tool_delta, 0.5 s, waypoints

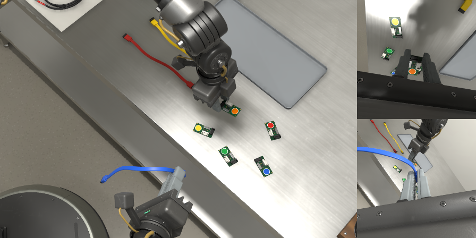R -1 915 319, 30 35 89, 64 -76 8, 6. L 104 1088 566, 19 98 -5, 59 -7 81, 24. Camera 1980, 0 90 43, 100 0 0

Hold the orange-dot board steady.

R500501503500500500494 L491488448480468552491
